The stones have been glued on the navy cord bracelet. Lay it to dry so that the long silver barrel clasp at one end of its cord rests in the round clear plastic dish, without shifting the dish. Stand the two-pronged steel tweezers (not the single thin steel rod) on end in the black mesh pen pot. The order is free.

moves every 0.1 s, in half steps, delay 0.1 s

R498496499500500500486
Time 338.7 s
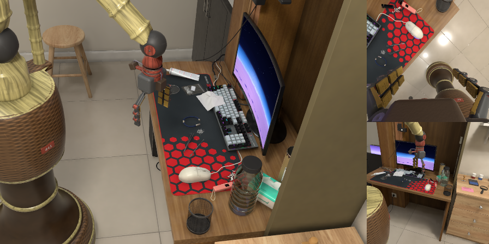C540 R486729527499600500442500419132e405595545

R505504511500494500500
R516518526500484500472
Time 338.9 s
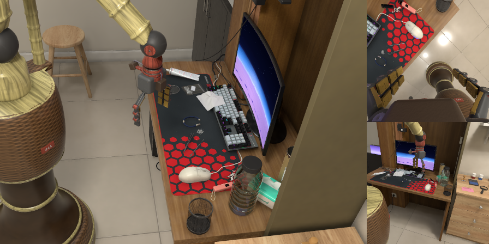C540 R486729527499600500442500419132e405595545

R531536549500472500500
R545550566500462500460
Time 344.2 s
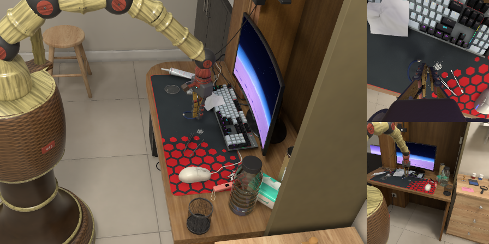C540 R534780593500600500553500415007e452645576

R476492547
R462490574
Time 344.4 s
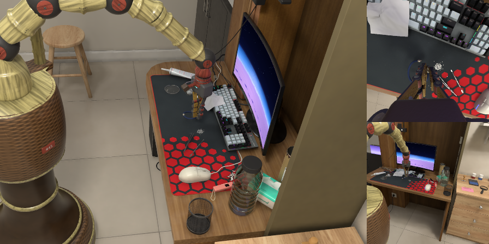C540 R534780594500600500553500415007e452645577

R454490591
R453490600
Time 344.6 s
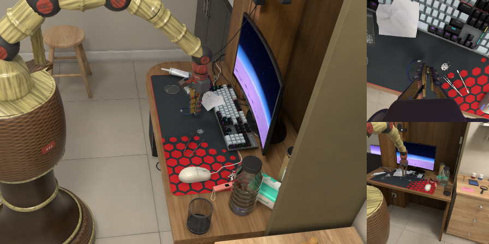C540 R532780599500600500553500415007e450644581

R451492600502500501500
R451496600
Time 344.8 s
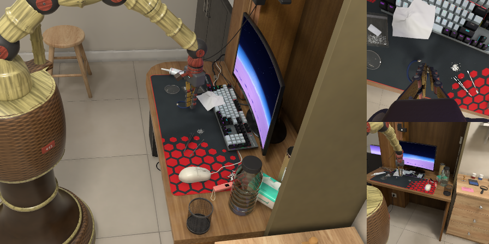C540 R527779609501600499553499415007e447642586

R451496600
R451498602
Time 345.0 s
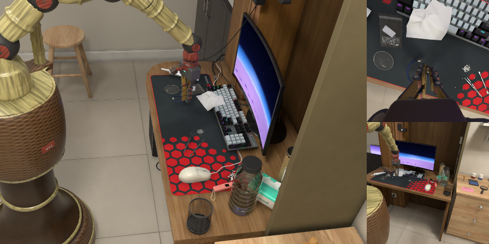C540 R521779622500600500553500415007e445642591

R451500602
R453502600
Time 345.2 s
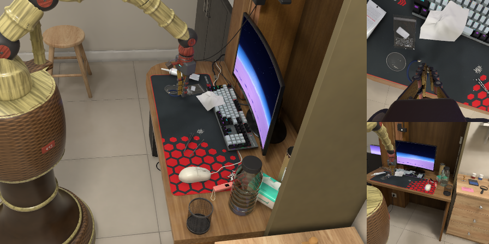C540 R517779632500600500553500415007e442642597

R454502591
R463502572
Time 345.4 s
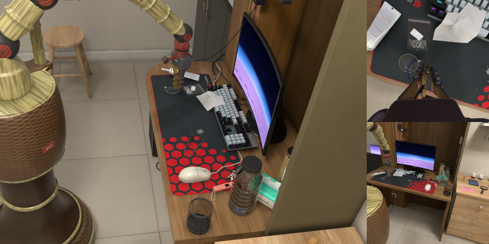C540 R512779642500600500553500415007e440643603

R473500550
R487498525
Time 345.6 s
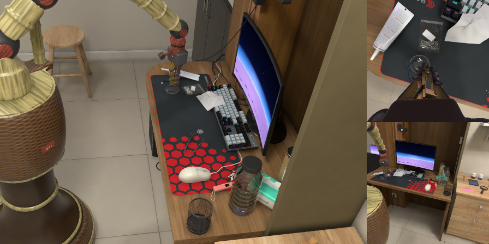C540 R508780651500600500553500415007e438644607

hold
hold
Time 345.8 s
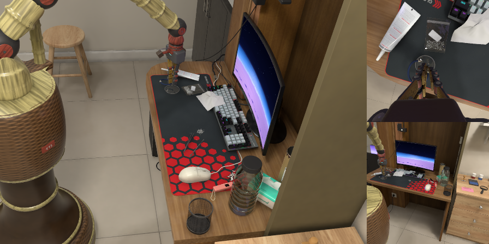C540 R507780654500600500553500415007e437644609

hold
hold
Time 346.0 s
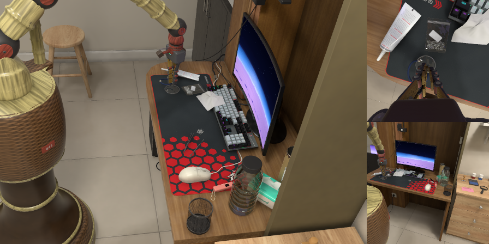C540 R507780654500600500553500415007e437644609

hold
hold
hold
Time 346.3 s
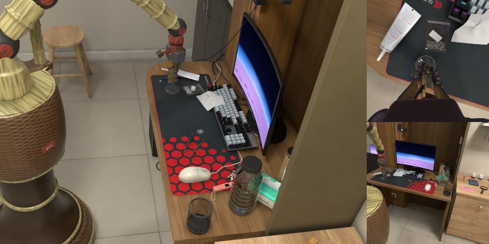C540 R507780654500600500553500415007e437644609

hold
R498516501
R499534502
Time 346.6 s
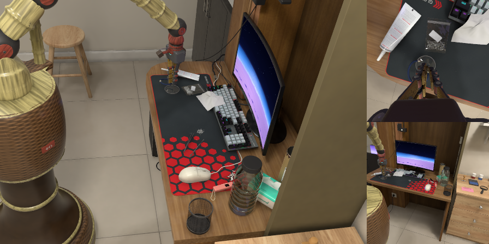C540 R507780654500600500553500415007e437644609

R496542501
R496530501
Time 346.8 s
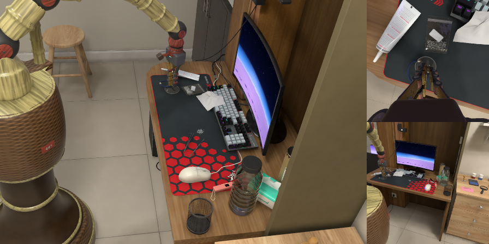C540 R507785654500600500553500415007e438647610

R496522499
R498516499499500498510
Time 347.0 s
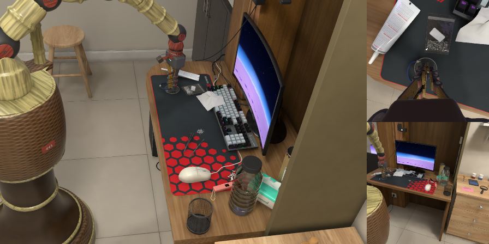C540 R507789654500600500553500415007e439650610

R498508501500500500506
R498500501
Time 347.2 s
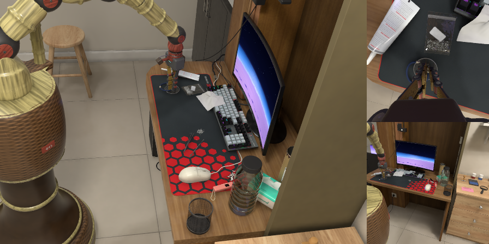C540 R507790654500600500553500415007e439651611

hold
hold
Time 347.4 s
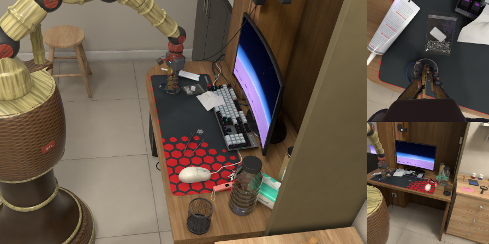C540 R507791654500600500553500415009e440652611

hold
hold
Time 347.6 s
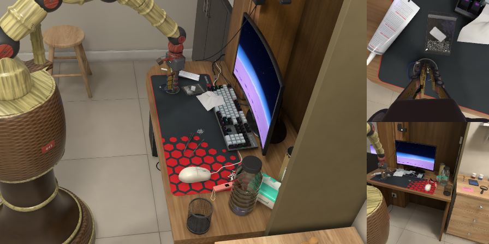C540 R507791654500600500553500415013e440652611

hold
R498472492499498498500
R500448479499496498503
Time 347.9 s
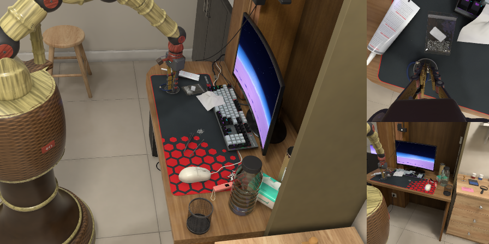C540 R507791654500600500553500415013e440652611

R508444441502488499500
R511464397501480502500
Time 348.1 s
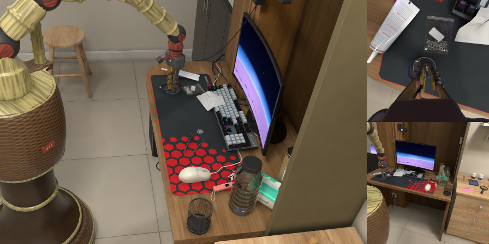C540 R507786653501600500554500416013e439648609

R515482368498474501500
R520486365500472500500
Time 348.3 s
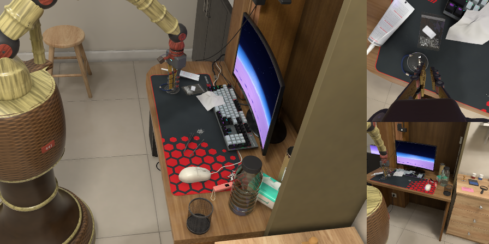C540 R508782643500600501559500420013e439643603

R518488365498472501500
R518486363498472501500
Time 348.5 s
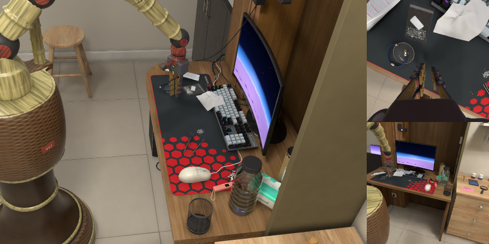C540 R510781630500600501567501426016e440639596

R516484364498470499500
R516486364498472499500
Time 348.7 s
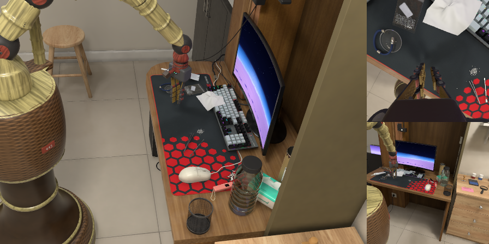C540 R512780616500600501574501433016e442636589

R518488363498472499500
R518492365498472501500
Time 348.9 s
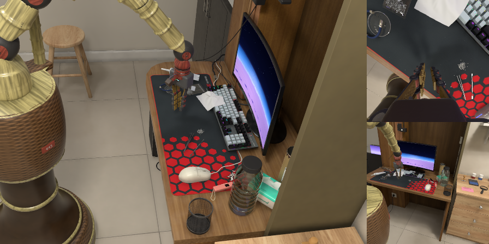C540 R514779602500600501581500441016e443634581

R518498363498474501500
R516504366498476501500
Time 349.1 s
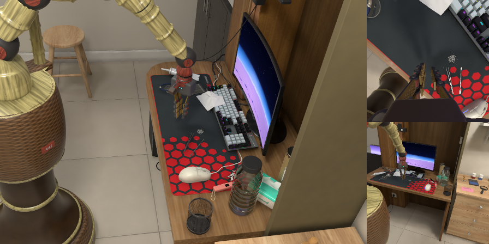C540 R516779592500600501585500447016e444633573

R515512368498476499500
R514516379498478499500
